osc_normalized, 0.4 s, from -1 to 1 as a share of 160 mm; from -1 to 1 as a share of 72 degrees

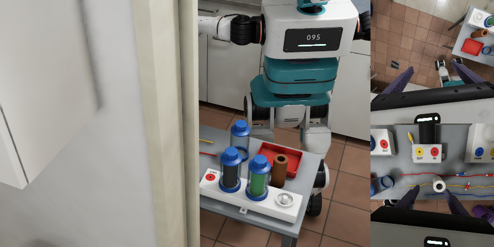R 206 -512 179, 0 1 -100, -55 -83 -1, 84. L 373 233 400, 0 0 -100, 0 -100 0, 128. Base. Camera 1590 -475 1248, -77 0 -64, 3 100 -3

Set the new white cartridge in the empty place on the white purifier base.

[-0.072, -0.130, -0.017, 0.000, 0.000, 0.000, -0.31, 0.000, 0.000, 0.000, 0.000, 0.000, 0.000, -1.00, 0.000, 0.000, 0.000]
